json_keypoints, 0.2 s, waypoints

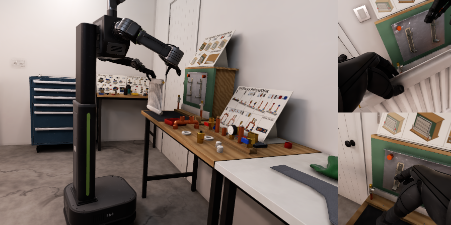R 534 -13 1098, 20 53 -83, 98 -18 12, 81, tips 12 -11 103, 17 86 105, 3 90 105, -11 90 102, -23 87 86. L 475 197 1041, 13 -44 -89, -95 20 -24, 18, tips 12 -24 105, 17 -55 105, 3 -54 105, -11 -52 103, -24 -53 92. Base. Camera -428 -1475 1078, 54 83 -16, 84 -54 7
{"right": {"points": [510.3, -76.0, 1197.5, 485.1, -3.8, 1092.2, 583.3, -21.9, 1104.4], "thumb": [12.3, -10.5, 102.9], "index": [17.4, 86.4, 105.1], "middle": [3.2, 89.5, 105.3], "ring": [-10.6, 90.2, 102.4], "little": [-23.5, 86.6, 86.4]}, "left": {"points": [459.1, 249.7, 1148.1, 457.0, 200.7, 1037.0, 492.8, 193.1, 1046.0], "thumb": [12.3, -23.9, 104.6], "index": [17.1, -54.7, 105.2], "middle": [2.7, -53.6, 105.1], "ring": [-11.0, -52.4, 102.8], "little": [-24.0, -53.0, 92.1]}, "base": [0.0, 0.0, 0.000]}

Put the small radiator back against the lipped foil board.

{"right": {"points": [509.5, -76.5, 1197.7, 484.5, -4.3, 1092.4, 582.7, -22.4, 1104.7], "thumb": [12.3, -10.3, 103.6], "index": [17.1, 88.4, 104.7], "middle": [3.1, 89.7, 105.0], "ring": [-10.3, 89.5, 102.6], "little": [-23.7, 87.9, 85.5]}, "left": {"points": [457.6, 249.8, 1149.2, 462.6, 198.3, 1040.4, 484.5, 193.6, 1046.0], "thumb": [16.4, -44.8, 97.6], "index": [17.1, -44.7, 102.1], "middle": [3.8, -49.4, 103.1], "ring": [-10.1, -50.2, 101.4], "little": [-23.3, -50.7, 91.1]}, "base": [-0.1, 0.2, 0.000]}
